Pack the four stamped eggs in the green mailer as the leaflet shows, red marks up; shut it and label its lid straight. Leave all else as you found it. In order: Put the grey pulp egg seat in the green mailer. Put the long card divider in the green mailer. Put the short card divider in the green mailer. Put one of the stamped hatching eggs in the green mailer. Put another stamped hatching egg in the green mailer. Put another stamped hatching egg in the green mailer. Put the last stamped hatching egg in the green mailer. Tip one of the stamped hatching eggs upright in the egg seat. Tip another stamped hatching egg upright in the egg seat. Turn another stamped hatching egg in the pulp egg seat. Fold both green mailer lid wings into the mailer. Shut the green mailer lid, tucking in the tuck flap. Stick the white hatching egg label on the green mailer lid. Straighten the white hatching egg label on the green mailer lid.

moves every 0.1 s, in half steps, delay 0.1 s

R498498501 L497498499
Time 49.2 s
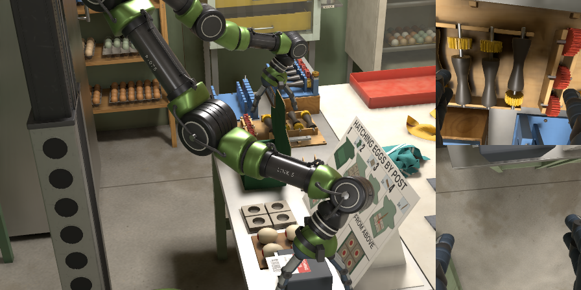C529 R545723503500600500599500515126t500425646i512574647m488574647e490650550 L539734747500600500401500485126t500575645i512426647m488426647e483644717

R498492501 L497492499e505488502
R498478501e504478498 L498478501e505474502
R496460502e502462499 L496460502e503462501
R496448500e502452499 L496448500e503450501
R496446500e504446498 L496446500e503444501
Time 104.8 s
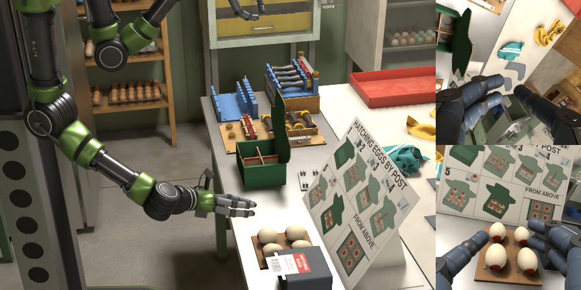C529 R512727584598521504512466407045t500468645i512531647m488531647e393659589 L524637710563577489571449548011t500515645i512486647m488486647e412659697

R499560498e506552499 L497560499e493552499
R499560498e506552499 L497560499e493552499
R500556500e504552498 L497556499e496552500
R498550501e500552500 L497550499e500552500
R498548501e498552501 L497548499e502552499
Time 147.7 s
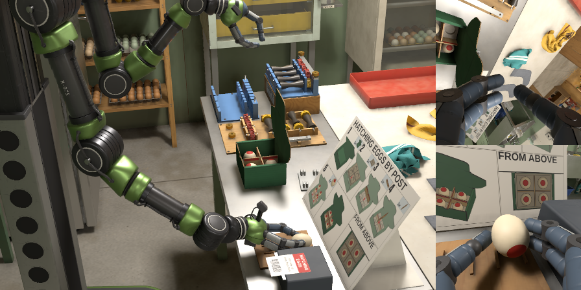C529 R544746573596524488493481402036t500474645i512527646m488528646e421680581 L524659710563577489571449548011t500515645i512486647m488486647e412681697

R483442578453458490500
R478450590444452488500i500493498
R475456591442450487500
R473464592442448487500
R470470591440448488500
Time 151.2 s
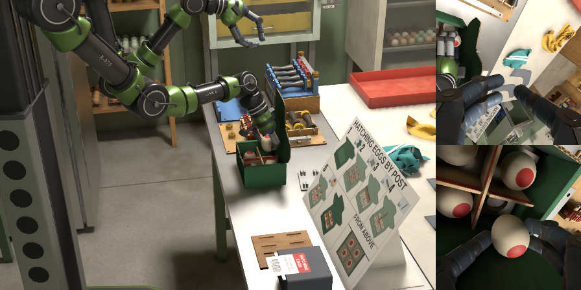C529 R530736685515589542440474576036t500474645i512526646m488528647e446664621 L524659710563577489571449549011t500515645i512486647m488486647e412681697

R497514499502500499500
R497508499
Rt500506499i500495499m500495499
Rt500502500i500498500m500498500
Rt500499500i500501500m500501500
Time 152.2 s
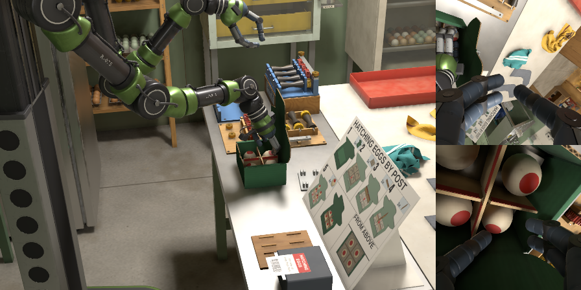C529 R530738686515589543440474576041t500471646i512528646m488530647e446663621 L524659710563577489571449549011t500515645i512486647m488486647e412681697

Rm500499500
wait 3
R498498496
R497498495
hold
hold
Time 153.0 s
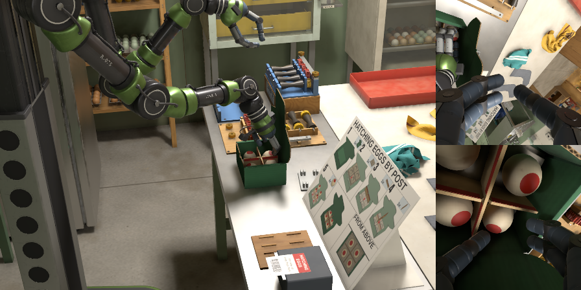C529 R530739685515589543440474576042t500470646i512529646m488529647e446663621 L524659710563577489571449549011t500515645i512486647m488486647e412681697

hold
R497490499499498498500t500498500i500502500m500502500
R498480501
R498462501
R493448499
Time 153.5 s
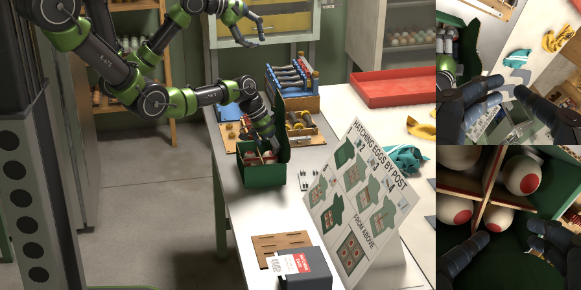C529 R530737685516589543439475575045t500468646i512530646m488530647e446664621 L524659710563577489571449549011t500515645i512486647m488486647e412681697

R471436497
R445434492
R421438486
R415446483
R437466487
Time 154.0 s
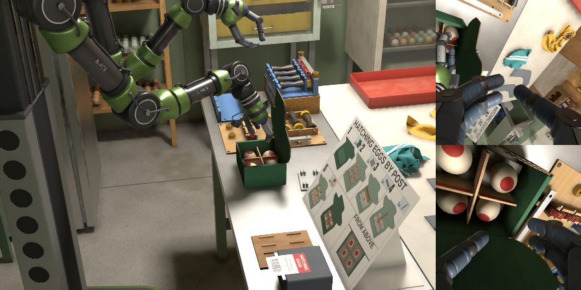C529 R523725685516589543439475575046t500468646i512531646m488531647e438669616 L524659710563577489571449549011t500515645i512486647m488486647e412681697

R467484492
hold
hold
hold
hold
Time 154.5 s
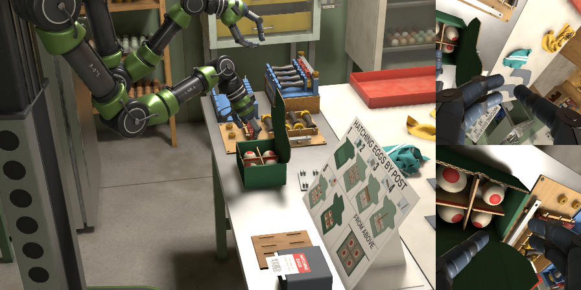C529 R515721683516589543439475575046t500468646i512531646m488531647e433672613 L524659710563577489571449549011t500515645i512486647m488486647e412681697

hold
L496496496
L496496496
hold
R499498498
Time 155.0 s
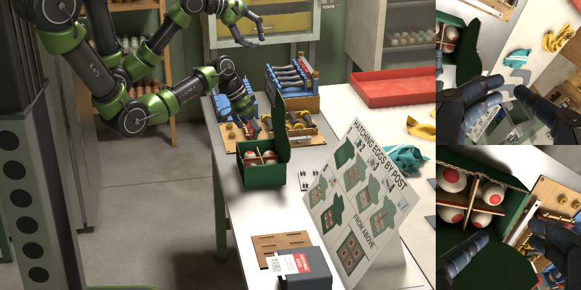C529 R515721683516589543439475575046t500468646i512531646m488531647e433672613 L523658710563577489571449549011t500515645i512486647m488486647e412681697

hold
hold
B497504501
B489513501
B480524501
B474529501
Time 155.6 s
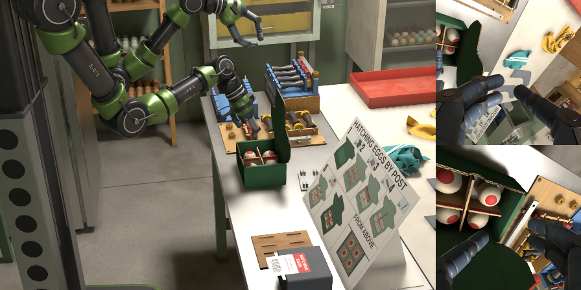C529 R513721685515589543439474575046t500468646i512531646m488531647e431672615 L522659712563577490571449548011t500515645i512486647m488486647e410681699

B476527501
B486516501
L505500493500500500500
hold
hold
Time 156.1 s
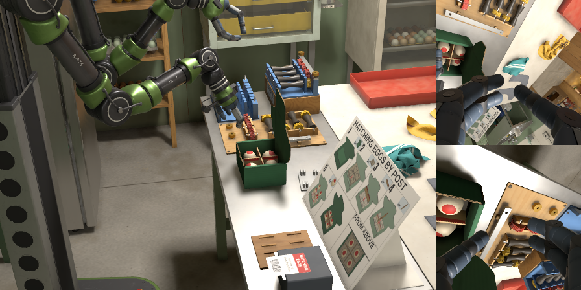C529 R503720698516589542438476575046t500468646i512531646m488531647e422672626 L510658725564576489570449549011t500515645i512486647m488486647e400681710

hold
L489498510
hold
hold
hold
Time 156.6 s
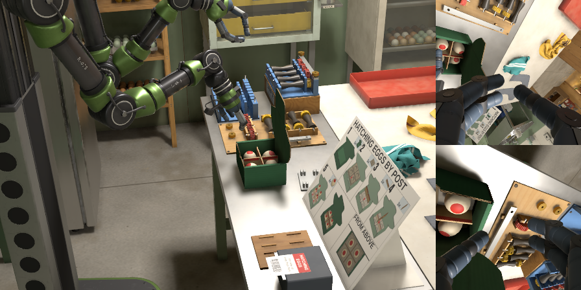C529 R504721696516589543439475575046t500468646i512531646m488531647e423672625 L512658723563577489570449549011t500515645i512486647m488486647e401681709

hold
hold
hold
hold
R501514484504488496500t500495500i500505500m500505500 L492520506477492507500t500496500i500504500m500504500
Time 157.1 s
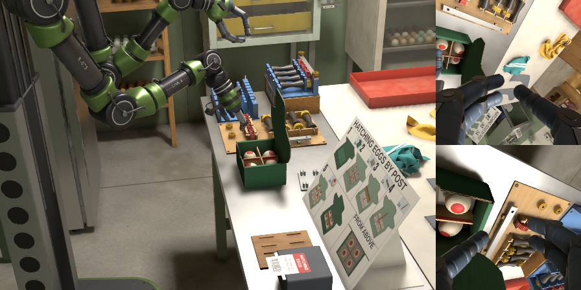C529 R505721696515589543439475575046t500468646i512531646m488531647e423672626 L513658722563577489571449549011t500515645i512486647m488486647e401681709

R511532468507476492500t500487500i500513500m500513500 L492544511454486516500t500497499i500503499m500503499
R533548468508468485500t500479500i500521500m500521500 L490558512436480524500t500498500i500503500m500503500
R554554484504468482500t500475500i500526500m500525500 L491556509431476524500t500497499i500503499m500503499
R566560493501468479500t500476500i500527500m500524500 L490550507431474524500t500493497i500506498m500506498
R565558496500470478500t500481499m500520499 L488544508431472524500t500499500i500501500m500501500
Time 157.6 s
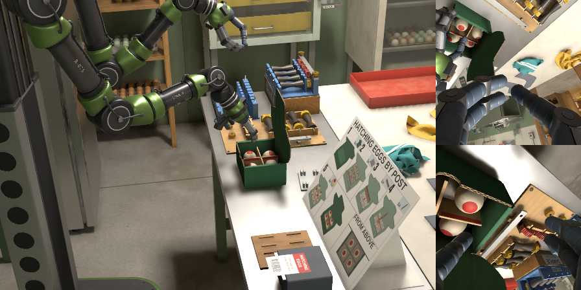C529 R511729692514586548424478562094t500444646i512555647m488555648e422674621 L511668724556576468568481571003t500511645i512491646m488490646e402681711

R545540495499478485500t500488499i500511499 L488536508433472523500t500496499i500503499m500503499
L489530505433472523500t500502501i500499501m500499501
R505502497500498496500 L491524505434470524500t500503502i500498501m500498501
L493520504434468524500i500497501m500497501
Ri500501500 L495516503436468524500t500502501
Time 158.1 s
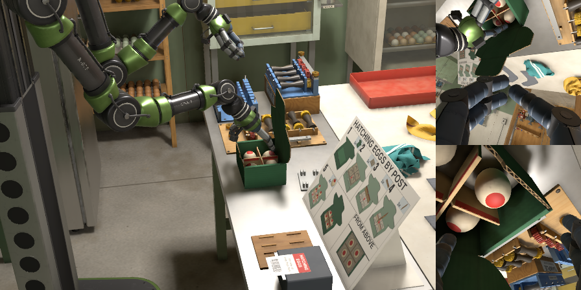C529 R518736691515585550416485552125t500428645i512570647m488570647e426672622 L510675725553563443550531581001t500510645i512492646m488492646e404681713

L496514502436468524500
L501512502437466525500
L504510503438466527500
L505510502438466529500
L507510501438466529500
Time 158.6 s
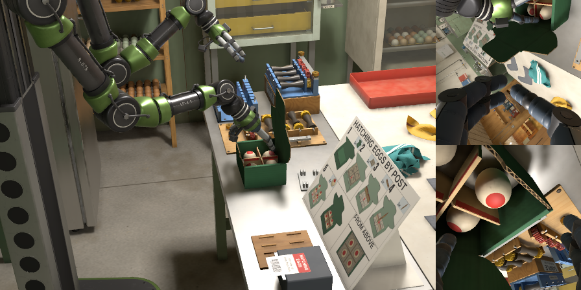C529 R519736691516585550416485552126t500428645i512571646m488570647e426672622 L510678726559542431521574564004t500511645i512490646m488490646e406680715

L508512498439464531500
L510514497441464534500
L514516497444464535500
L518518495445464537500
L521520492446464539500
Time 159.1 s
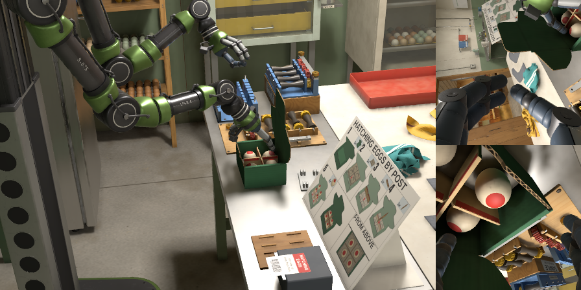C529 R518736691516585550416485552126t500428645i512571646m488570647e426672622 L513681726569528433487596526004t500511645i512490646m488490646e407680717

L521524487445466541500
L521530485448466544500
L523534484449466546500
L524538481450466548500
L522542478452466551500
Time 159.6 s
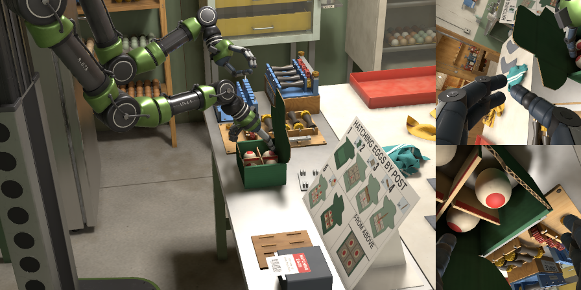C529 R519736691516585550416485552126t500428645i512571646m488570647e426672622 L518687724577526442455587480004t500511645i512490646m488490646e410679718

L520546474455468552500
L520550474457468553500
L518552473458468555500
L515554472460468558500
L511556472461468560500
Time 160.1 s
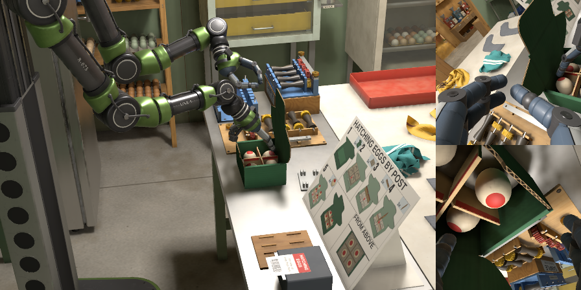C529 R519736691516585550416485552126t500428645i512571646m488570647e426672622 L523698719577540451437552442004t500511645i512490646m488490646e414679719

L508558471463468559500
L505556470465470560500
L501554470466470562500
L496554466466472562500
L492552466467472564500
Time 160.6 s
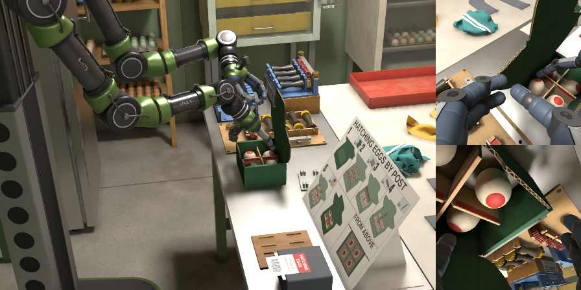C529 R519736691516585550416485552126t500428645i512571646m488570647e426672622 L525712713565560454440503420004t500511645i512490646m488490646e419677719

L489550465467474564500
L486546463468476565500
L483542462468476565500
L482538460469476567500
L479534459469476567500
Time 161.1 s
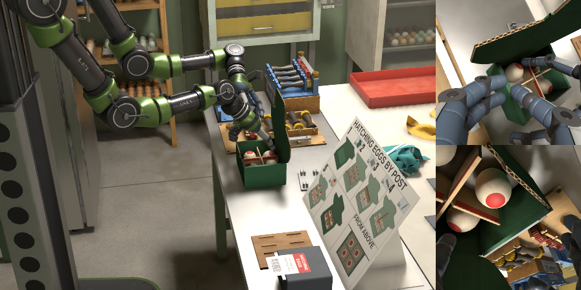C529 R519736691516585550416485552126t500428645i512571646m488570647e426672622 L522723705541575448466459415004t500511645i512490646m488490646e424675720

L478530457471478566500
L477532458471480566500
L478532462473482561500
L484530472481488541500
R499500498 L490528485
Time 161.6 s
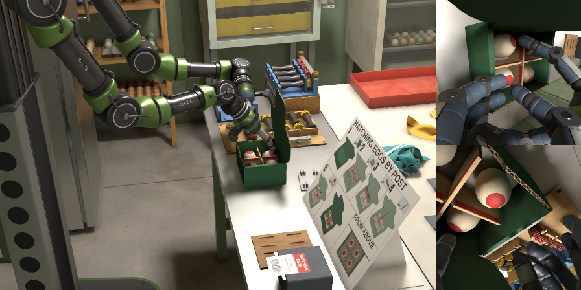C529 R519736691516585550416485552126t500428645i512571646m488570647e426672622 L517730696512575435506434425004t500511645i512490646m488490646e430673720

R499508498 L497524495498498505500
R497514499 L497520499
R497516499
R497512499 L499504498
R499508498
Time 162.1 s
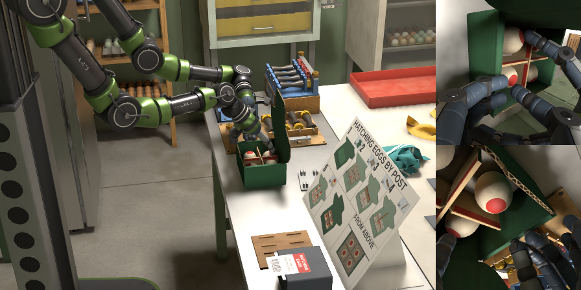C529 R518738692516585550416485552126t500428645i512571646m488570647e426672622 L517735696509574434510433427003t500511645i512491646m488491646e433671721

R499504498 Li500498501m500498501
R496502500
R492500502 Li500497502m500497502
R491498505
R491496505t500501501 Li500496502m500496502
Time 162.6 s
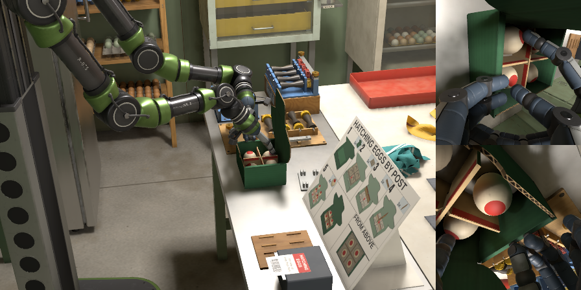C529 R518739692517585549416486552126t500426645i512571646m488570647e426672622 L517735695509574434510433427002t500511645i512492646m488492646e433671721

R489496505t500502501
R489496505t500503502
R490496507 Li500495502m500495502
R490498507t500504501
R489498505t500504501
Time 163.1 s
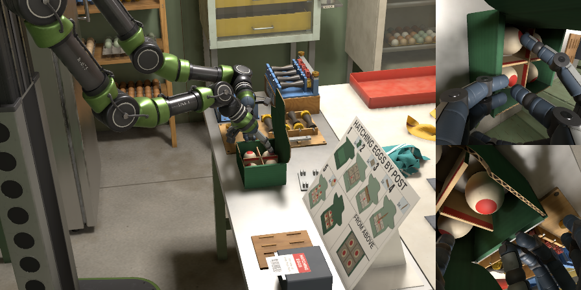C529 R516738693516585549416486553126t500426645i512571646m488570647e425672623 L517735695509574434510433427002t500511645i512492646m488492646e433671721

R489500505t500504501 Li500494502m500494502
R489500505
R489502505
R491502505 Li500494502m500494502
Rt500504502 Li500494502m500494502
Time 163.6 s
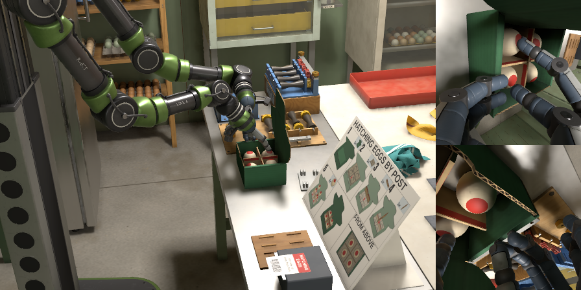C529 R515738695517585549416486553126t500427645i512571646m488570647e424673623 L517734695510574434510433427003t500511645i512491646m488491646e434671721

R496496500t500505502
R497488499 Li500494502m500494502
R497476499t500506502 Lm500493502
R499466498 Li500493502
R499470498t500498499
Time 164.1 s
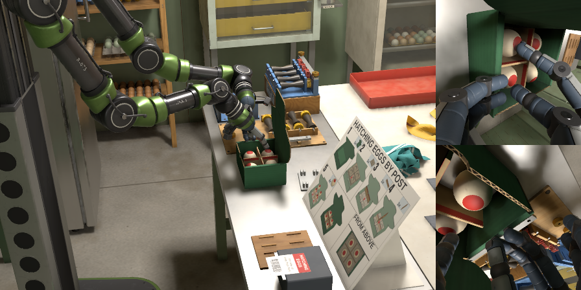C529 R514735695516585549416486552122t500431647i512571646m488570647e424673623 L517734695509574434510433427003t500511645i512491646m488491646e433671721

hold
Rt500496499
Li500493502
hold
R500500496498498501500
R503502483484492508500
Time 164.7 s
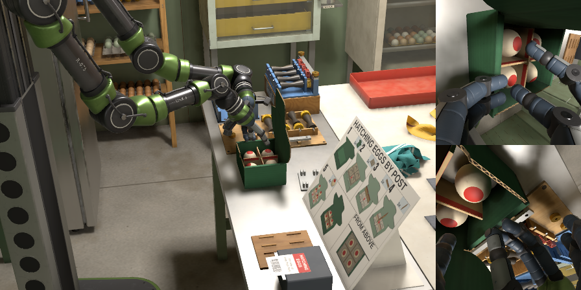C529 R514733695516585550416485552126t500427646i512571646m488570647e424673622 L517734695509574434510433427004t500511645i512490646m488490646e434671721

R504506469466484517500
R512506458454476523500 Lm500493503
R518506455449470528500
R519510453450470530500 Li500493503
R516514452452472529500
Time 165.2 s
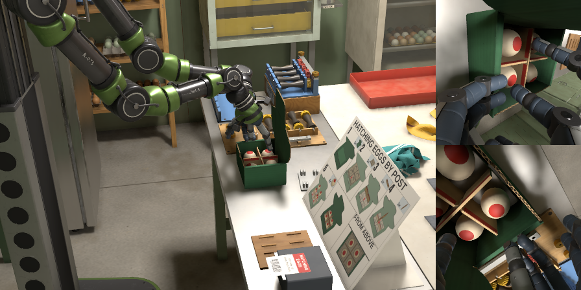C529 R516734688497597526411486543126t500427646i512571646m488570647e432668628 L517734695509574434510433427004t500511645i512490646m488490647e434671721

R508520462466482522500
R503520479
R498518492 Lm500492502
R498514496
R499510498
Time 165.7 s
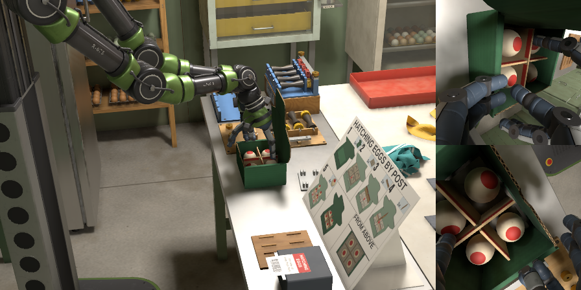C529 R517738682484598507409482537126t500427646i512571646m488570647e443658635 L517734695510574434510433427004t500511645i512490647m488490647e433671721

Rt500501500
R497502495t500502500
R496498488
R495494485t500502500
R495494482
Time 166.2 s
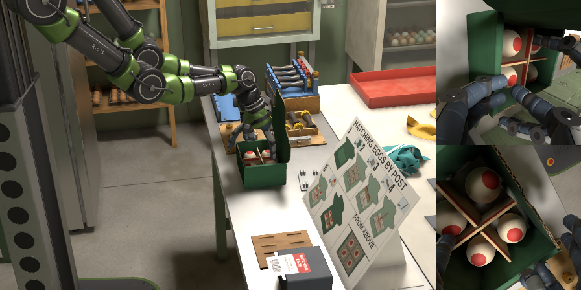C529 R517739681484599507408483536126t500428645i512571646m488570647e443658634 L517734695510574434510433427004t500511645i512490647m488490646e433671721

R496494484
R496496484 Li500492502
R496496484
R496498484t500500501
R496498484
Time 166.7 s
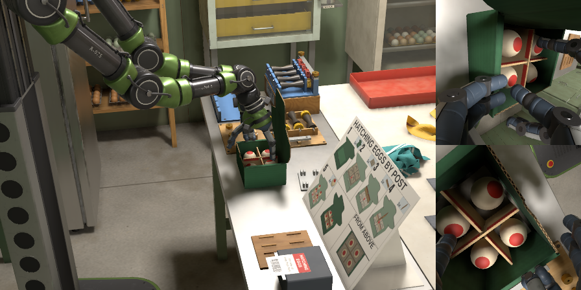C529 R517738678484599507408483536125t500428645i512571646m488570647e441661632 L517734695510574434510433427004t500511645i512490646m488490646e433671721

R495500482
R495500482 Lm500493503
R495502482
hold
R496502493
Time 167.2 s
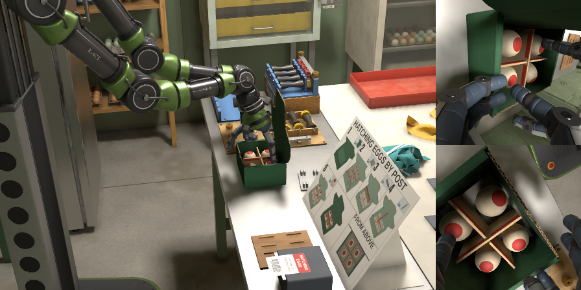C529 R517737675485599507408483536126t500427645i512571646m488570647e440663630 L517734695510574434510433427004t500511645i512490646m488490647e434671721

R496496496
R496488497t500502500
R496476497
R499468498 Li500493503
R499472498t500499500
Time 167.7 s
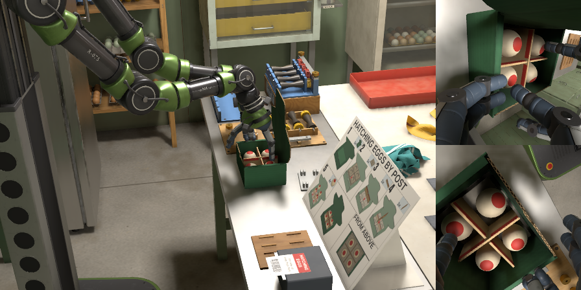C529 R517735675484598507409483537124t500429646i512571646m488570647e439664629 L517734695509574434510433427004t500511645i512490646m488490647e434671721

hold
hold
hold
R492508493
R486518489499500498500
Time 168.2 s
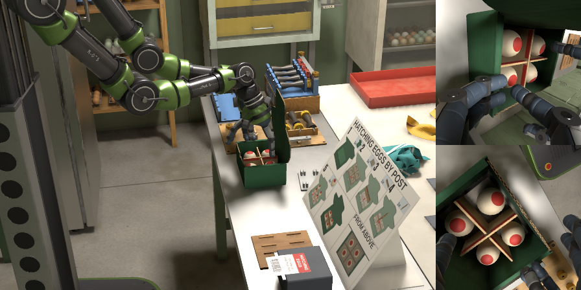C529 R517732675484598507409482537125t500428646i512571646m488570647e439664629 L517734695510574434510433427004t500511645i512490647m488490647e433671721

R485524488 L496504497i500493502
R490524494
R496520496
R499516498
hold
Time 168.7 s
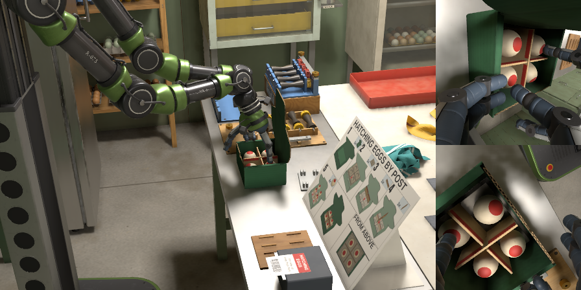C529 R515737673485599506409483537125t500428646i512571646m488570647e437665628 L517734695510574434510433427004t500511645i512490647m488490647e433671721

R497508499
Lm500493502
R500506500
Li500494502
R501504502
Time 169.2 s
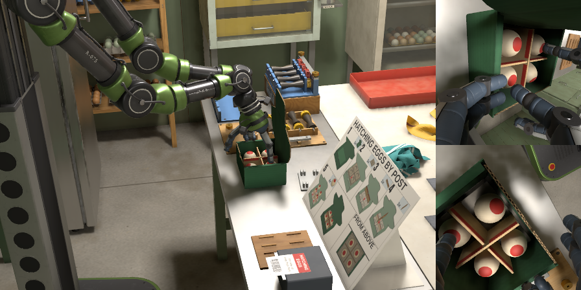C529 R515737674486599506408485537126t500428646i512571646m488570647e437665628 L517734695510574434510433427004t500511645i512490647m488490647e433671721

R501504502
R501504502
R503504501
R501504502
R501504502
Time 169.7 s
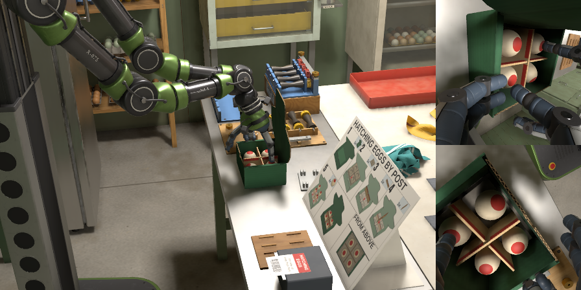C529 R516737675486599506408485537126t500428645i512571646m488570647e438664629 L517734695510574434510433427004t500511645i512490647m488490647e433671721

R502504504
R504504503
hold
hold
R499502498
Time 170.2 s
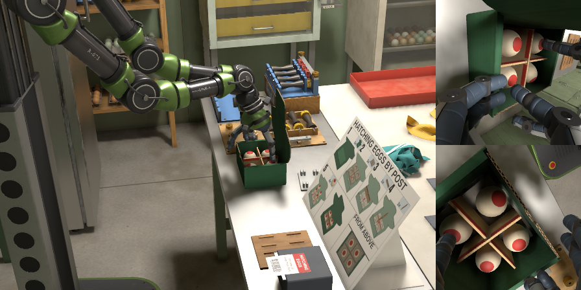C529 R517737676486599506408485537126t500428646i512571646m488570647e439663630 L517734695510574434510433427004t500511645i512490647m488490647e433671721

R499496498
R499488498t500501500 Li500495502
R499476498 Lm500493502
R497468499
R496472497t500499500 Lm500493502
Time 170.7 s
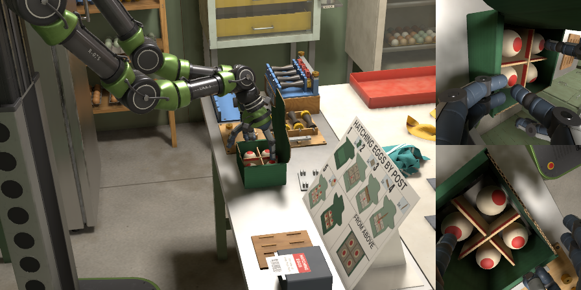C529 R517735676485599506409484537125t500429646i512571646m488570647e439663630 L517734696510574434510433427004t500511645i512490647m488490647e433672721

R496484497t500499500 Li500494502
hold
hold
hold
R476502488t500508500i500491500m500492500
R450506476t500512500i500488500m500488500
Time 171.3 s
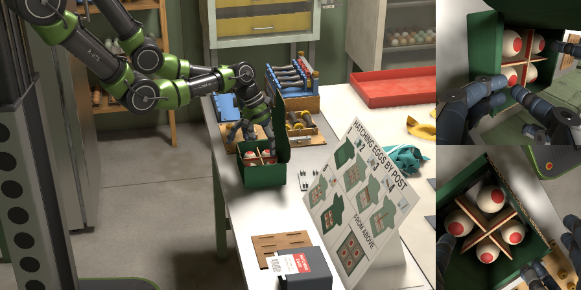C529 R517732676484599506409483537126t500428646i512571646m488570647e439663629 L517734696510574434510433427004t500511645i512490647m488490646e433672721

R431518465t500511500i500488500m500488500
R430528464501500502500t500511500i500489500m500489500
R451534473t500511500i500488500m500488500
R475530486t500511500i500488500m500488500
R491522496t500511500i500490500m500490500
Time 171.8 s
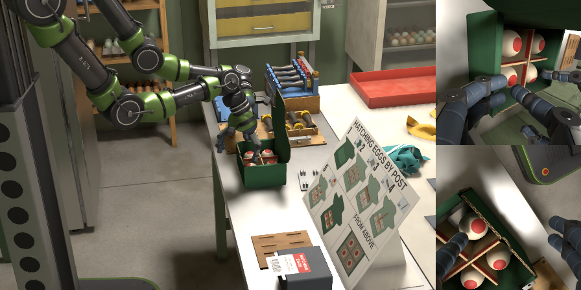C529 R505736670484598507409483537091t500445646i512553647m488553647e428671622 L517734695510574434510433427004t500511645i512490647m488490646e433672721

R497516499t500502500i500498500m500498500
Rt500507500i500495500m500496500
R496514500t500511500i500493500m500493500
R497512499
R500508500t500512500i500493500m500493500
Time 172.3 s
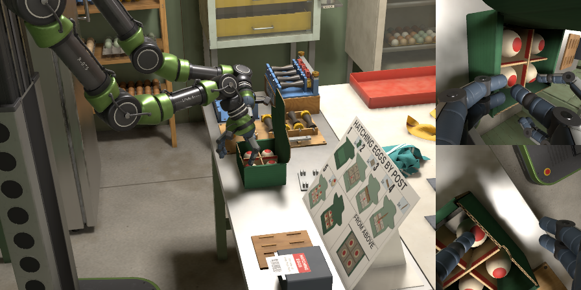C529 R505739669486599506408484537074t500452645i512543647m488543647e427672622 L517734695510574434510433426004t500511645i512490647m488490646e433671721

R501508502t500503501i500503500m500503500
R502506504
R502506504
R504504503 Li500495502
R505504502
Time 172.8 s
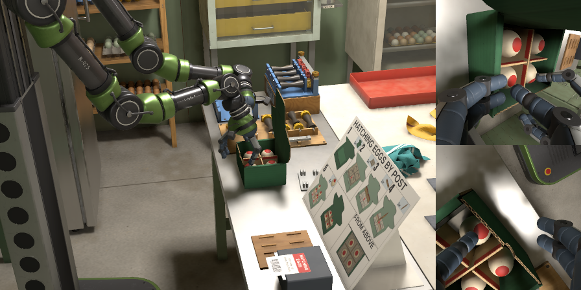C529 R506739670485599506409484537070t500455646i512542647m488542647e429671623 L517734695510574434510433426004t500511645i512490647m488490646e433671721

R505504502
R505502502 Lm500494503
R508502503
R508502503t500502500
R507502501
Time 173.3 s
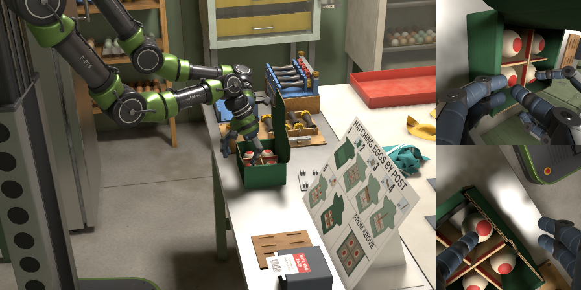C529 R508739671484599506409483537070t500456646i512543647m488543647e430670624 L517734696510574434510433427004t500511645i512490647m488490647e433671721

R504500500
R502498499 Lm500493502
R500492500
R499484498t500500499
R499472498t500499500
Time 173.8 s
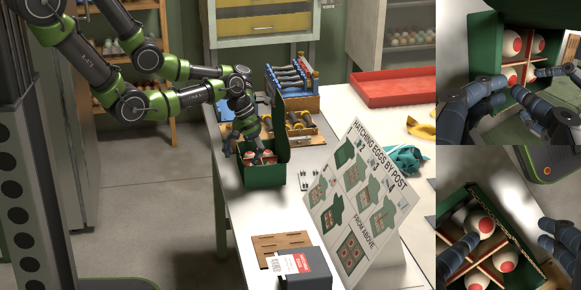C529 R509739671484598506409482537068t500457646i512543647m488543647e432669625 L517734696510574434510433427004t500511645i512490647m488490647e433671721

R499466498
R499472498
hold
hold
hold
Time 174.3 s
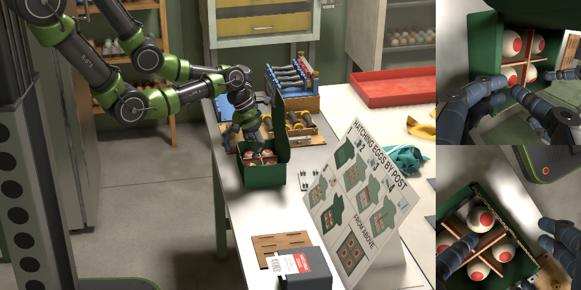C529 R509734671484598507409482537069t500456646i512543647m488543647e431669624 L517734696510574434510433427004t500511645i512490647m488490647e433671721

R477500512497500490500t500496500i500504500m500504500
R453502526493500481500t500487500i500513500m500513500
R432516534489500474500t500485500i500515500m500515500
R431528533489500474500
R452540520493500481500
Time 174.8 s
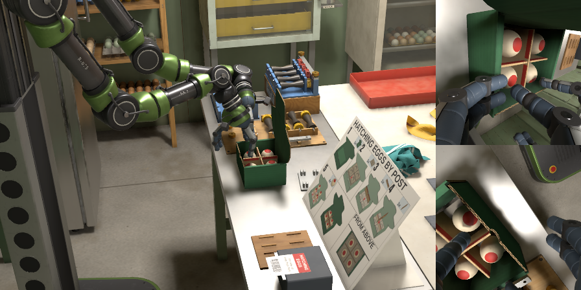C529 R502735675494600502407494537094t500444646i512555647m488555647e425672624 L517734696510574434510433427004t500511645i512490647m488490647e433672721

R475546508
R493546499
R499542498
R499530498 Lm500492502
R499520498
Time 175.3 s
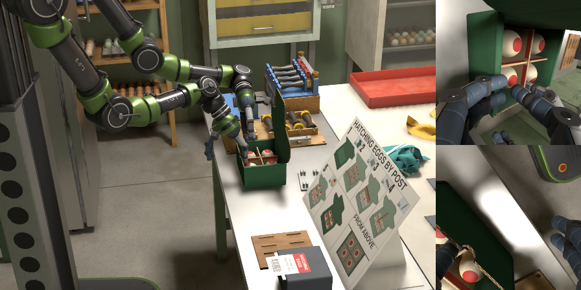C529 R498744677500600500407500538100t500441646i512558647m488558647e420674624 L517734696510574434510433427004t500511645i512490647m488490647e433671721

hold
R503502496
R504496496
R504492494 Li500494501
R504490494t500499499
